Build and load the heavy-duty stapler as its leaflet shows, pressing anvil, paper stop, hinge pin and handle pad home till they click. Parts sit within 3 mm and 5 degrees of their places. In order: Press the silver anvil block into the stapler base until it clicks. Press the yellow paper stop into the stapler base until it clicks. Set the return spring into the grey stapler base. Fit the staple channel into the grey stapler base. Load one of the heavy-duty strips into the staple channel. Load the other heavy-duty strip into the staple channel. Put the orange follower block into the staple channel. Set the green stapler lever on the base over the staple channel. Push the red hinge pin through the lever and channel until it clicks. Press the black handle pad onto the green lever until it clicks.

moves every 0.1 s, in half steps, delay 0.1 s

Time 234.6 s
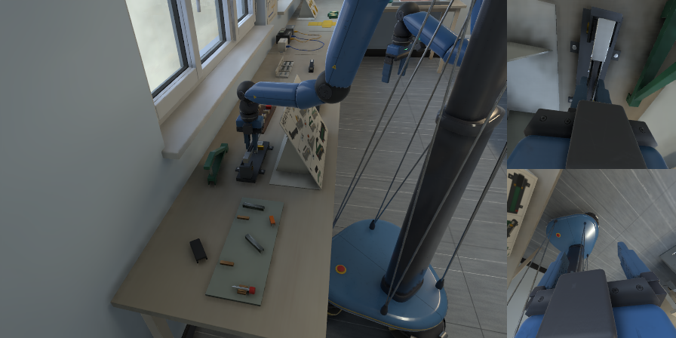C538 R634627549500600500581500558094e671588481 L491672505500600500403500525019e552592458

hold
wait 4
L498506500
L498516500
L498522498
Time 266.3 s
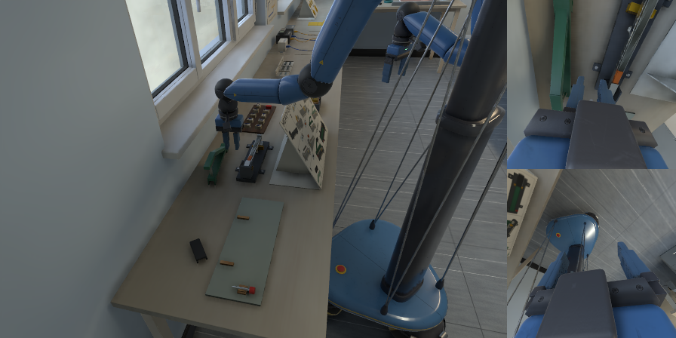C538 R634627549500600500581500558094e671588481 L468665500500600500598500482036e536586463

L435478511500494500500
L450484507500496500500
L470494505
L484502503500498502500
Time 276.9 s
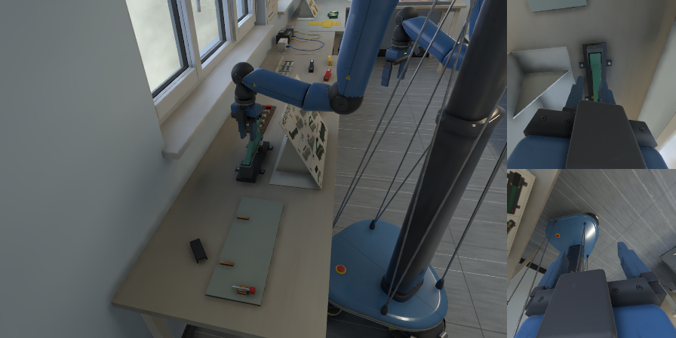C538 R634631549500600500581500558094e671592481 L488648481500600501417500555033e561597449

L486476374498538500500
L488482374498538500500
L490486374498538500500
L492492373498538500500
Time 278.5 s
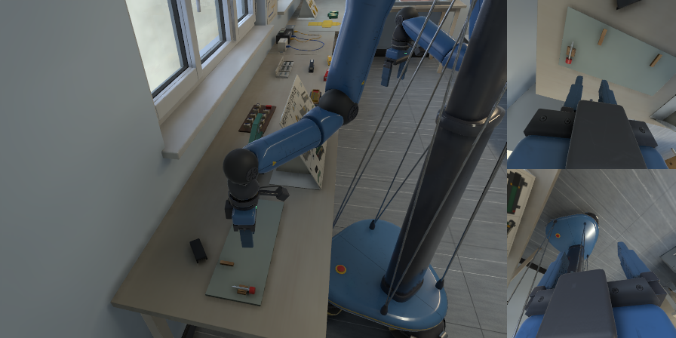C538 R634631549500600500581500558094e671592481 L490660374500600501513499599033e549593428

L510522429498520500500
L506514452498514500500
L503508473498508500500
L502504487
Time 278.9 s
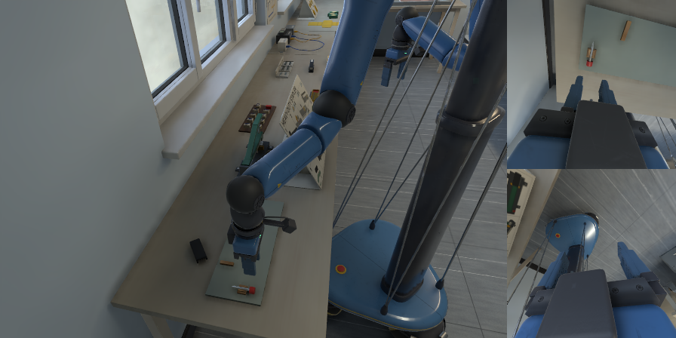C538 R634631549500600500581500558094e671592481 L491663363500600500524500597033e545591421

hold
hold
hold
R500510500e500510500 L500508500e498508500
R500526500e500526500 L500524500e498524498
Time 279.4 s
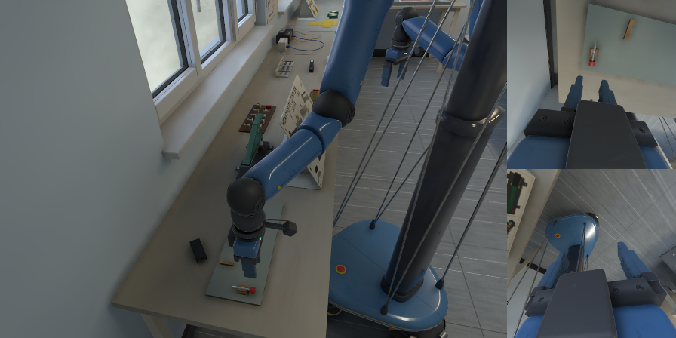C538 R634631549500600500581500558094e671592481 L491664362499600500524500597033e545591420

R500540500e500538498 L500540500e498538498
R500548500e502540498 L500550500500502500500e498540498
R500548500e502540498 L500548500e498538498
R500542500e500540500 L500542500e498540498
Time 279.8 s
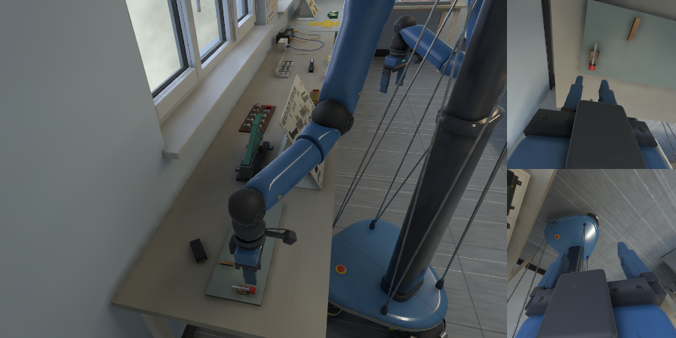C538 R634641549500600500581500558094e671601481 L491673362500600500525500597033e544600420

R502538500e500540500 L500538500e500540500
R502536500e500540500 L500536500e500540500
R500528500e498540502 L500528500e500540502
R500514500e499528504 Le500528502
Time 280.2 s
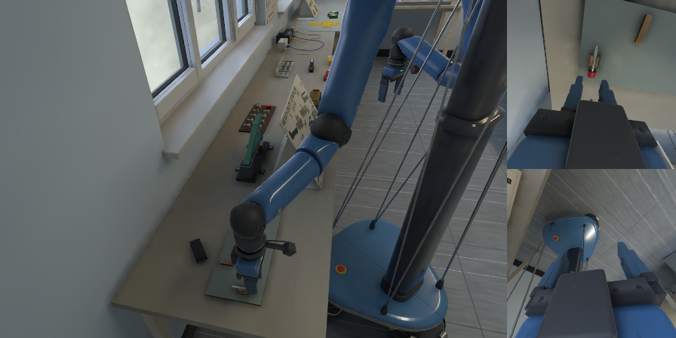C538 R635649549500600500581500558094e671610481 L491682362500600500525500597033e545609420

L500502500
hold
hold
hold
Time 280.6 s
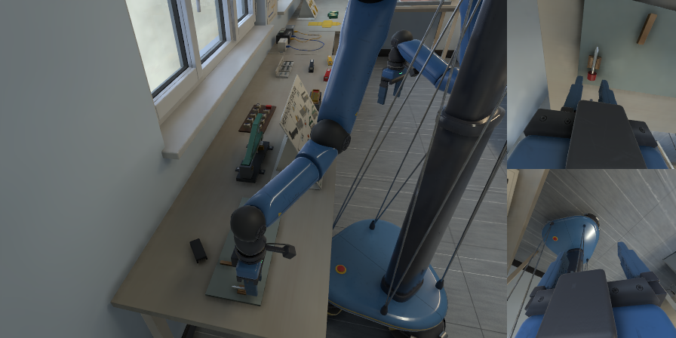C538 R635650549500600500581500558094e671611481 L491683362500600500525500597033e545610420

L502508500500498498500
L502518500
L500524500
L500526500
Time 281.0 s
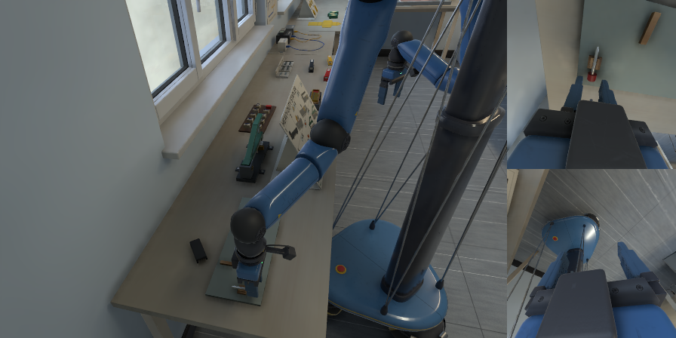C538 R635650549500600500581500558094e671611481 L492685362501600500524500597033e544609420

L500520500
L500512500
L502506500
hold
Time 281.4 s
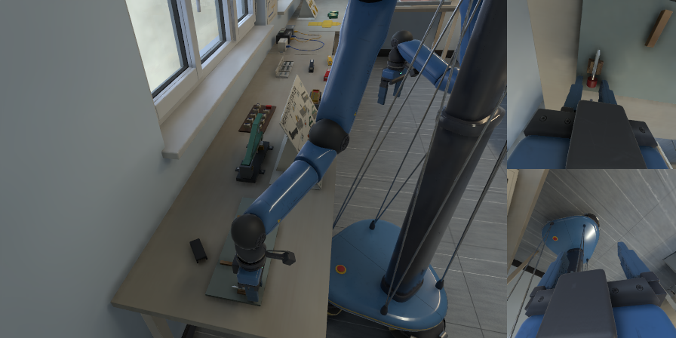C538 R635650549500600500581500558094e671611481 L492689362501600500524500597033e543609419

L500500500
L500500500500500500474
hold
hold
hold
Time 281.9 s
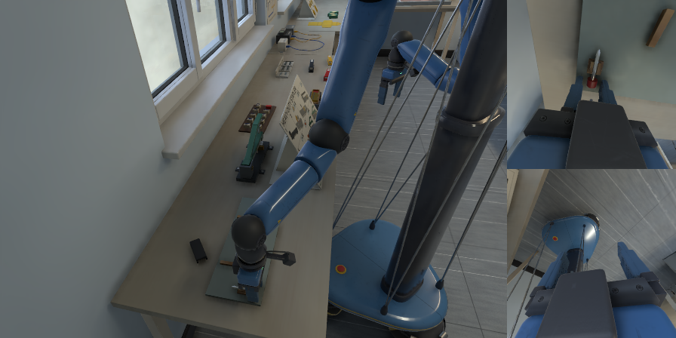C538 R635650549500600500581500558094e671611481 L492689362500600500524500597020e543609419

hold
hold
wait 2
L501488506502500500500
L504476513
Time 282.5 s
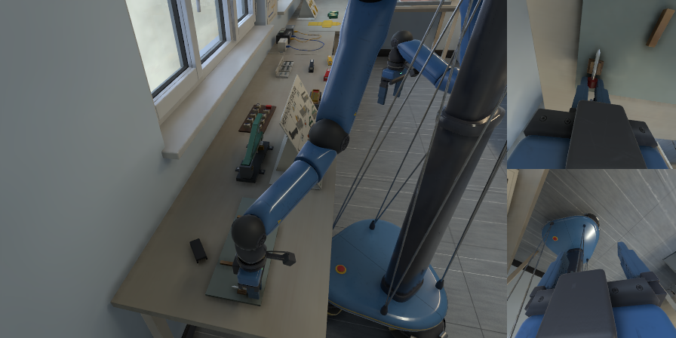C538 R635650549500600500581500558094e671611481 L492689362501600500524500597016e544609419

L513474538508500499500
L520476570514500498500
L527474595517500495500
L533470610519500495500
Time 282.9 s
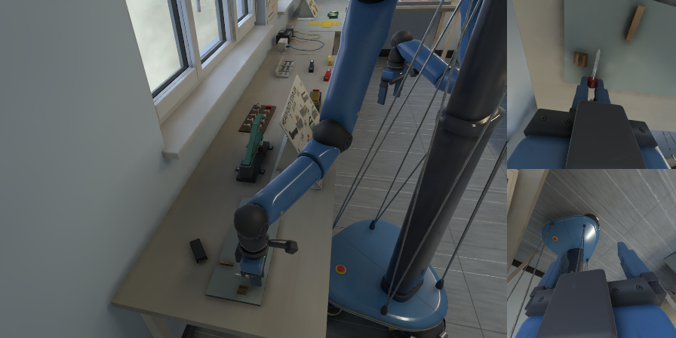C538 R635650549500600500581500558094e671611481 L495683373502600507524493597016e550613428

L535470618521500494500
L535470618523500494500
L533472618523500494500
L529474619523500494500
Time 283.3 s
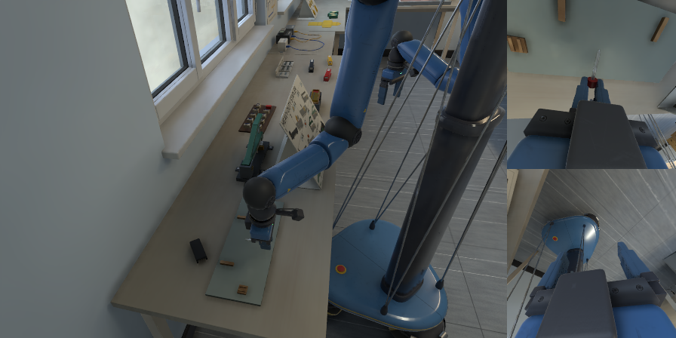C538 R635650549500600500581500558094e671611481 L503677399506597522523478595016e561616440

L523476622523500494500
L517478623524500496500
L513482624524500496500
L509484624523500494500
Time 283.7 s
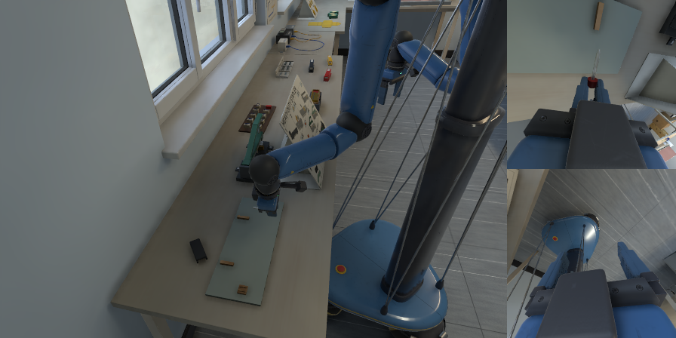C538 R635650549500600500581500558094e671611481 L507672425509592537522462590016e570617447

L503486625523500494500
L499488626524500496500
L497490626524500496500
L495494623524498496500
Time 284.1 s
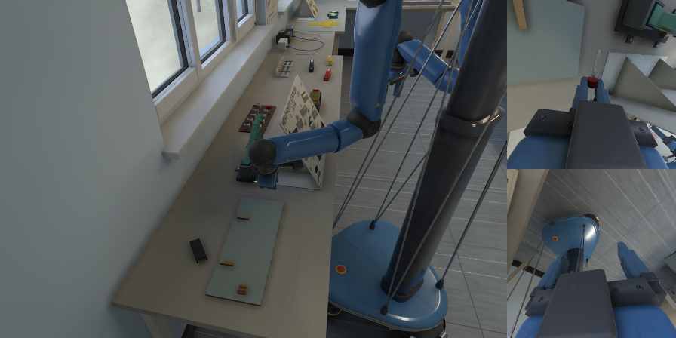C538 R635650549500600500581500558094e671611481 L508669453514585551521447582016e576617449

L495506614524498496500
L495520600520500497500
L496538570514500498500
L497550539508498499500
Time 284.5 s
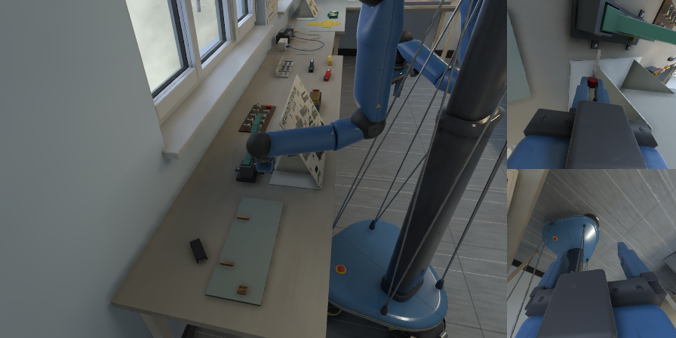C538 R635650549500600500581500558094e671611481 L508671476517576563519435574016e577617447

L499544516504498499500
L499530506
L500518502
L500508500500500500500
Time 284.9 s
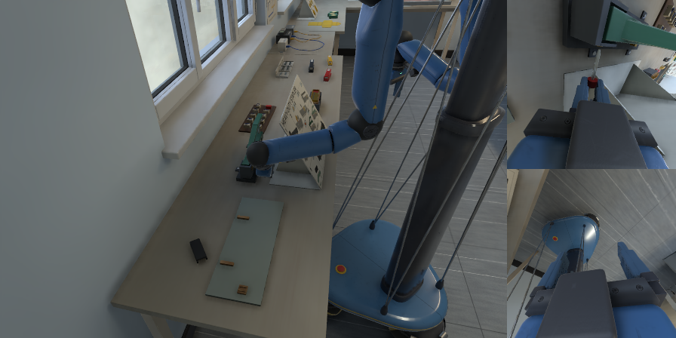C538 R635650549500600500581500558094e671611481 L508680480516574565518433572016e575617447

hold
hold
L500500500
hold
L500500500
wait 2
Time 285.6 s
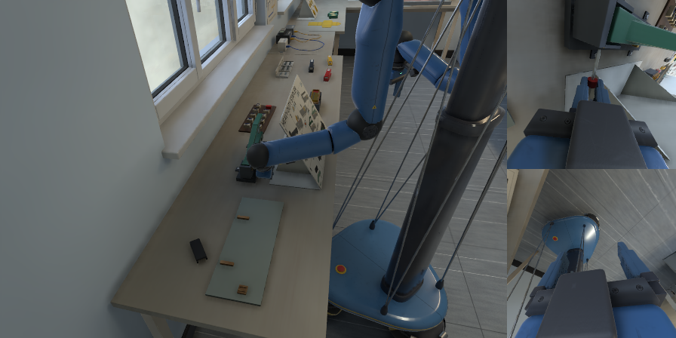C538 R635650549500600500581500558094e671611481 L508681480517574565518433572016e575617447

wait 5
L496500501
L492500501
L492500503
L490500504
L488500502
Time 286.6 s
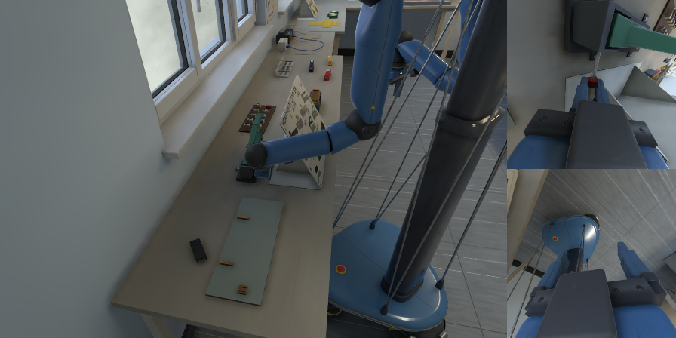C538 R635650549500600500581500558094e671611481 L506681480517574565518433572016e573617447

L488500502
L488498502
L486498502
L487500504
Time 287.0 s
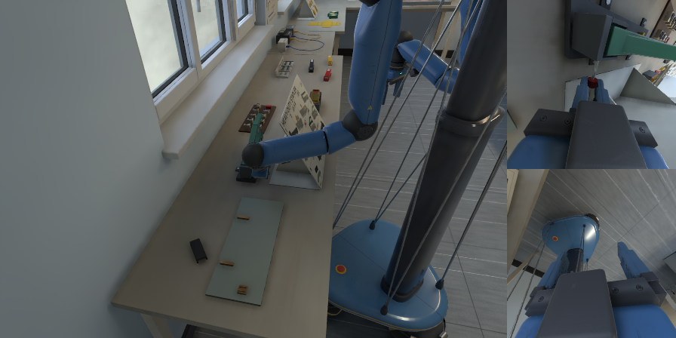C538 R635650549500600500581500558094e671611481 L503681481517574565518433572016e571617446

L490500502
L494500501
hold
hold
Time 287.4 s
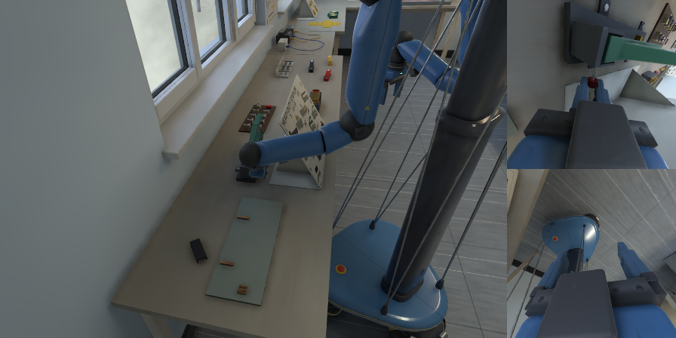C538 R635650549500600500581500558094e671611481 L502681481517574565518433572016e569617446

L490500502
L484500503
L478500504
L478500504
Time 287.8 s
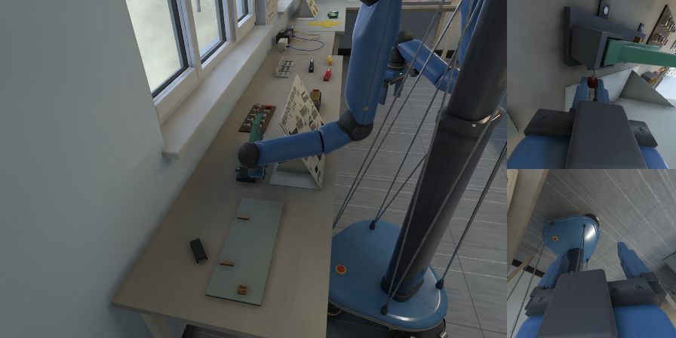C538 R635650549500600500581500558094e671611481 L500681482517574565518433572016e567617446

L476500504
L471500507
L469500507
L471500507
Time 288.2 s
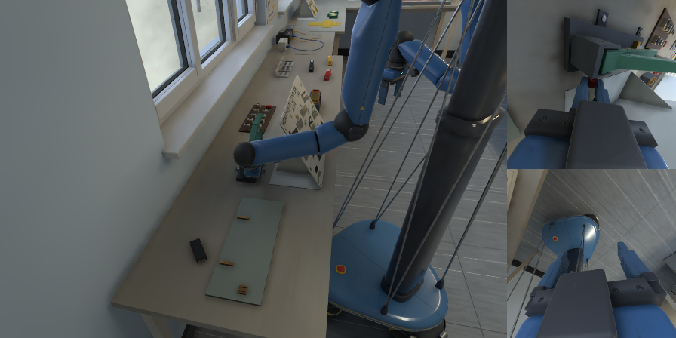C538 R635650549500600500581500558094e671611481 L497681482518574565518433572016e563617446

L474500504
L478500504
hold
hold
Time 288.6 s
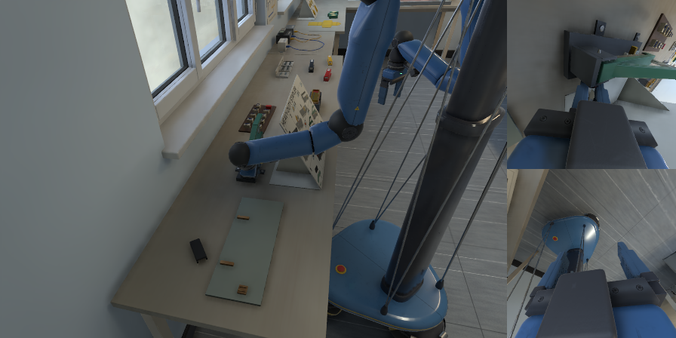C538 R635650549500600500581500558094e671611481 L495681483518574565518433572016e561617446

L486500502
L492500501
L498500500
L500500500
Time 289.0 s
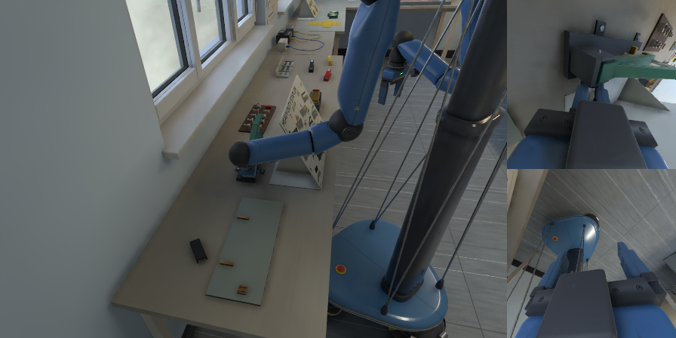C538 R635650549500600500581500558094e671611481 L495681483518574565518433572016e562617446

L502500500
hold
hold
hold
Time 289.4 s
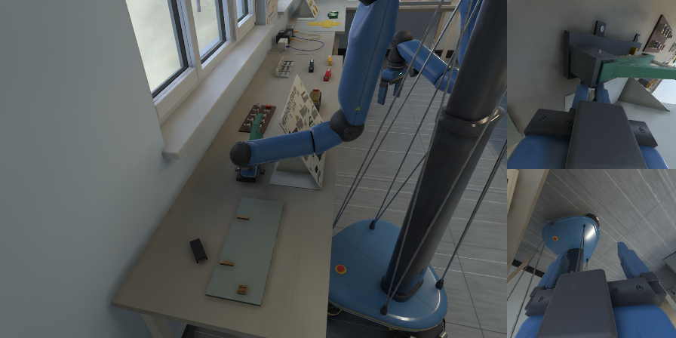C538 R634650549500600500581500558094e671611481 L495681483517574565518433572016e562617446

hold
hold
L504498497
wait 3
L502498498
hold
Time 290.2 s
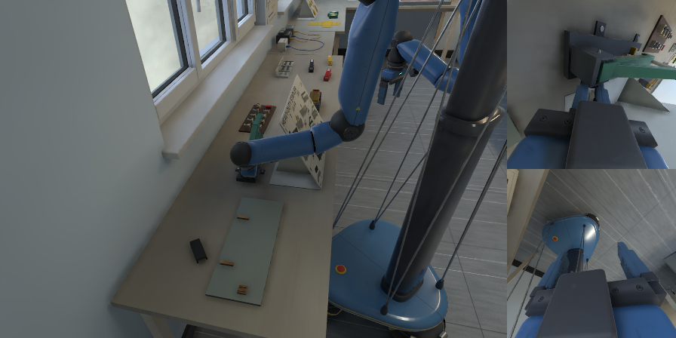C538 R634650549500600500581500558094e671611481 L495681483517574565518433572016e563617446

hold
L502500498500500500526
hold
hold
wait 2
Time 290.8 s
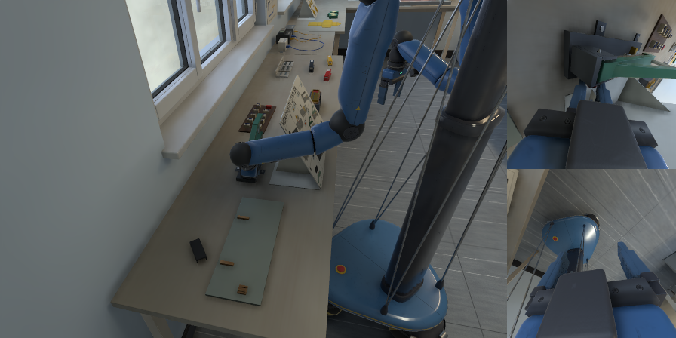C538 R635650549500600500581500558094e671611481 L495681483517574565518433572036e563617446

L500498500
hold
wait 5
L498500500
hold
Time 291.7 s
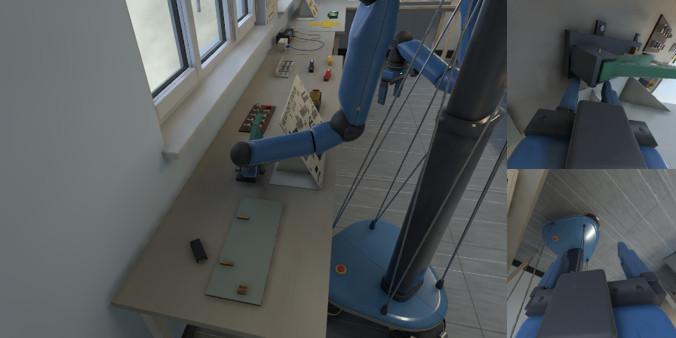C538 R635650549500600500581500558094e671611481 L495681483517574565518433572042e563617446

hold
hold
L500484498
L499466492
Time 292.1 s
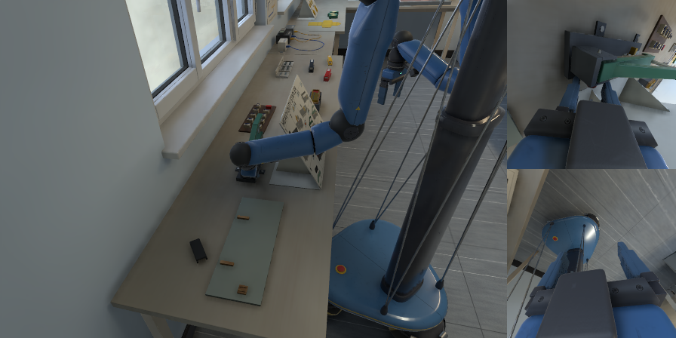C538 R635650549500600500581500558094e671611481 L495679483517574565518433572042e563617446

L497450472496504501500
L497444448492510501500
L496468419487518504500
L496502395481526507504
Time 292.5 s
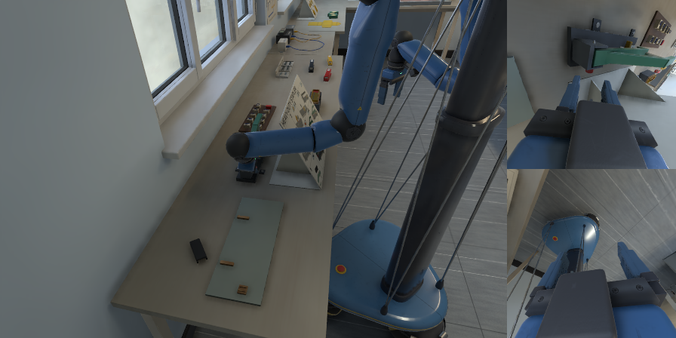C538 R635650549500600500581500558094e671611481 L494670471519579559525438575042e562617446

L496522383479530508500
L495530379477530510500
L487528380476532512500
L475524380476534512500
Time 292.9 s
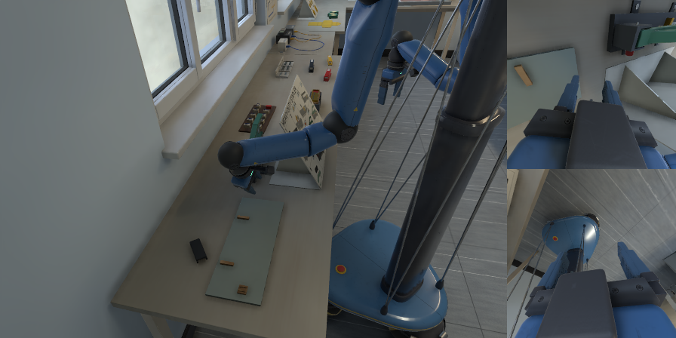C538 R635650549500600500581500558094e671611481 L492675446524588541546453575046e555616443

L460518383476534514500
L444512390477534518500
L428506399477534520500
L415500407479534520500
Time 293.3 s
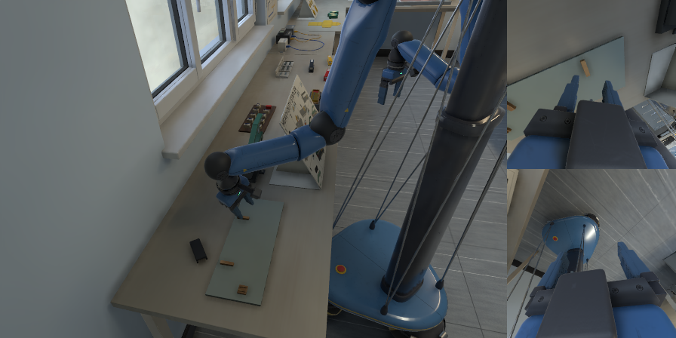C538 R635650549500600500581500558094e671611481 L480678422519596520569472567046e544613437

L407494419481532520500
L402490426483532521500
L403492432485530521500
L413498440487526518500
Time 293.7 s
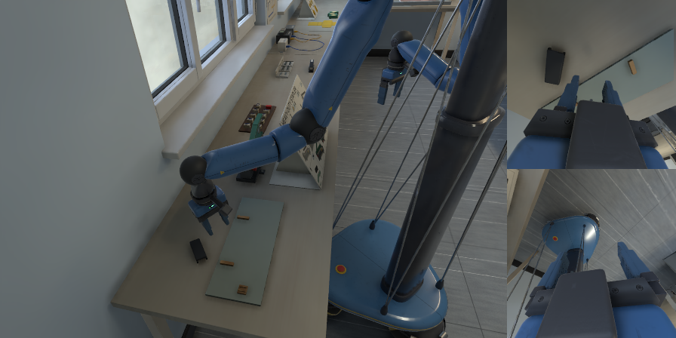C538 R635650549500600500581500558094e671611481 L460677405508600505586490551046e529606431

L434516457491520516500
L457534473494512511500
L477536486497506507500
L491528495
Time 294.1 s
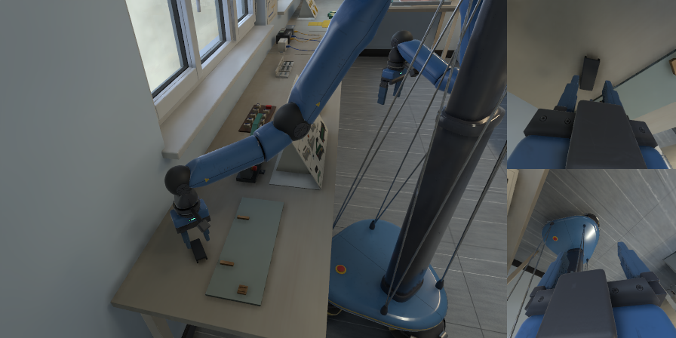C538 R635650549500600500581500558094e671611481 L449682398501600501591499542046e520600427

L498518500
L500508500
L500502500
hold
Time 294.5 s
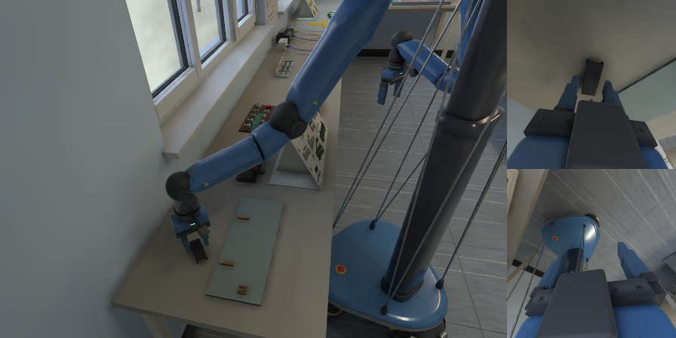C538 R635650549500600500581500558094e671611481 L449685398500600500591500542046e519600426

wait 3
L500512500500502500500
L500526500
L500528500
L500522500
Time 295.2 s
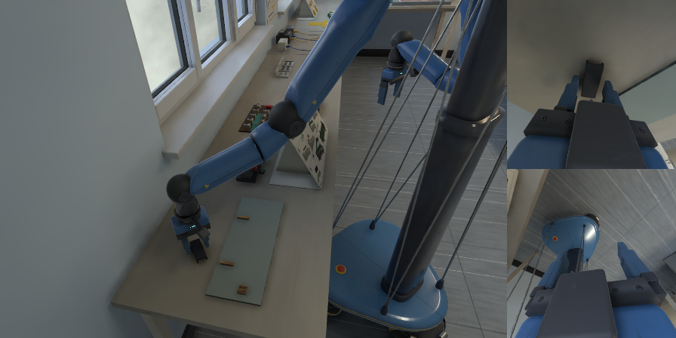C538 R635650549500600500581500558094e671611481 L449689398500600500591500541046e517598425

L500510500498500500500
hold
hold
hold
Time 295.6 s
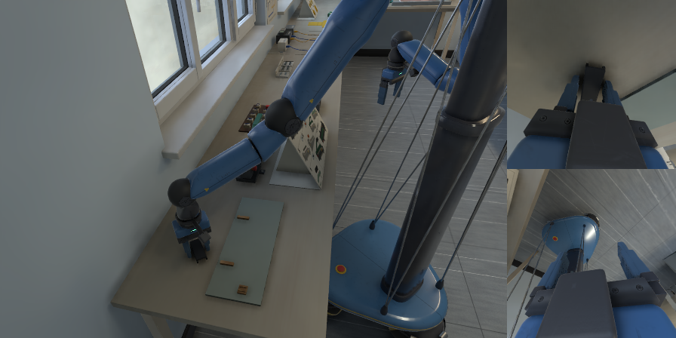C538 R635650549500600500581500558094e671611481 L449691398500600500591500541046e516597425

L500500500500500500472
hold
hold
hold
hold
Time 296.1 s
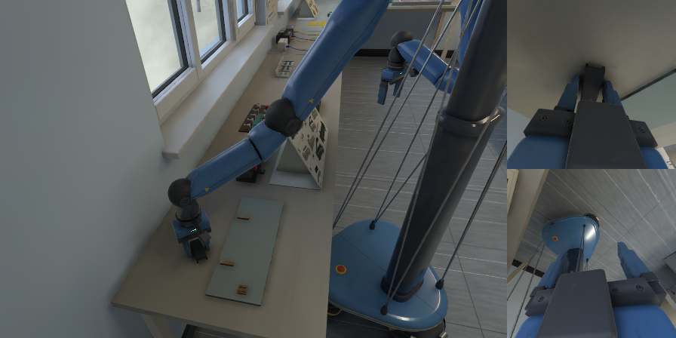C538 R635650549500600500581500558094e671611481 L449691398500600500591500541033e516597425

hold
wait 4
R500494500 L500494500
R500482500e500484500 L500482500e498480498
R500466500e500464500 L500466500e496460499
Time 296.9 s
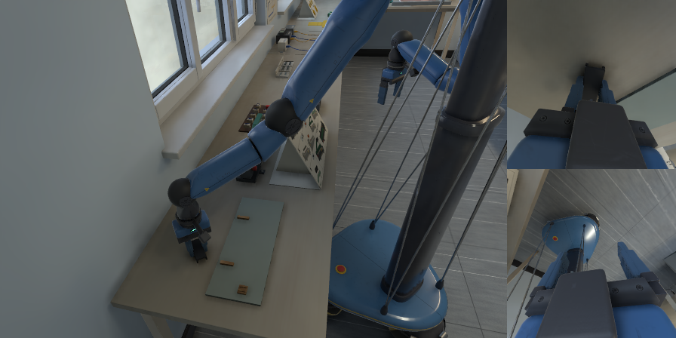C538 R635649549500600500581500558094e671610481 L449690398500600500591500541031e516596425

R500456500e500456500 L500452500e500456500
R500450500e498458502 L502448500e506462501
R500448500e498460502 L502450500e504462501
R500456500e500460500 L500456500e500458500
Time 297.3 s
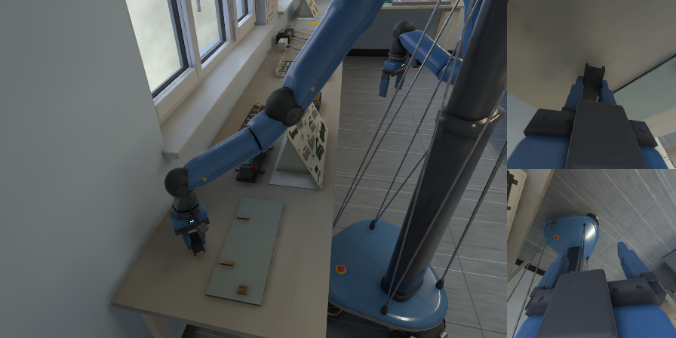C538 R634639549500600500581500558094e671600481 L449680398500600500591500541031e517587426

R500472500e501458496 L500470500e491452495
R500488500e501474496 L500486500e489466496
Le496490499
hold
